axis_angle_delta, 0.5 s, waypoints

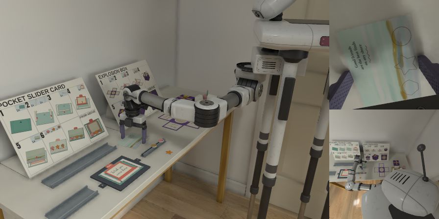R 739 174 812, 0 0 -100, -98 21 0, 100. Base. Camera 356 1326 1451, 19 -91 -38, -98 -21 1

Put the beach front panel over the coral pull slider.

position: -0.5 3.5 4.7; rotation: -0.10 -0.16 -0.98 1.9; gripper: 9.8
base: 0.0 0.0 0.0
